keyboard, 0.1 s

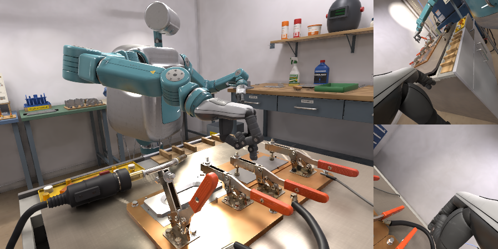R 117 174 422, 32 90 -28, 69 -43 -59, 0, tips 21 44 80, 18 47 124, 6 43 74. L 286 244 1279, -3 98 -17, 16 18 97, 96, tips 15 12 123, 21 -106 124, 4 -106 125. Base. Camera 1119, -1 24 97, 100 6 0

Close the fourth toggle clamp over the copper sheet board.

R> a19 r6 s7
